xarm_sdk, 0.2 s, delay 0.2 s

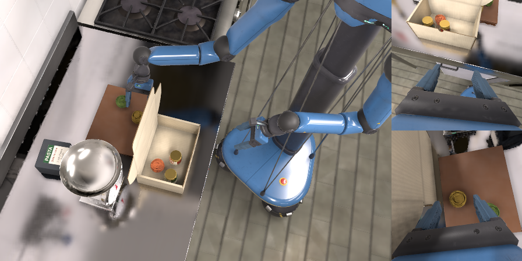R 570 -456 979, 42 27 -87, 54 -84 0, 76. L 390 -62 1020, 45 -50 -74, -80 -60 -7, 76. Base. Camera 1022 231 2469, -33 -27 -90, -71 70 5
right.set_servo_cartesian([570.3, -455.6, 979.0, -180.0, -29.7, 32.5])
right.set_gripper_position(688)
left.set_servo_cartesian([389.6, -61.8, 1020.0, -174.2, -42.0, -57.0])
left.set_gripper_position(687)
base.move(0.0, 0.0, 0.0)

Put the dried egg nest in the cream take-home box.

right.set_servo_cartesian([571.9, -454.4, 975.7, -180.2, -29.8, 32.5])
left.set_servo_cartesian([389.4, -62.6, 1019.9, -174.2, -42.0, -57.0])
